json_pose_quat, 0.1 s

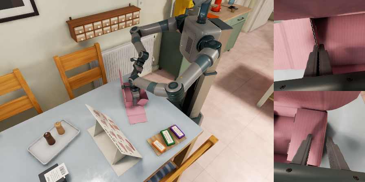R 589 -18 102, 46 14 -88, -1 -99 -16, 38. L 609 199 41, -1 0 -100, 1 -100 0, 2. Base. Camera 834 1105 1100, -19 -69 -70, -97 24 2
{"right": {"position": [0.589, -0.018, 0.102], "rotation": [0.075, -0.969, 0.021, -0.234], "gripper": 0.038}, "left": {"position": [0.609, 0.199, 0.041], "rotation": [0.001, -1.000, -0.005, 0.004], "gripper": 0.002}, "base": [0.000, 0.000, 0.000]}

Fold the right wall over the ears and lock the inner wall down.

{"right": {"position": [0.587, -0.020, 0.097], "rotation": [0.139, -0.964, 0.039, -0.224]}, "left": {"position": [0.612, 0.205, 0.046], "rotation": [0.002, -1.000, -0.004, -0.002], "gripper": 0.017}}
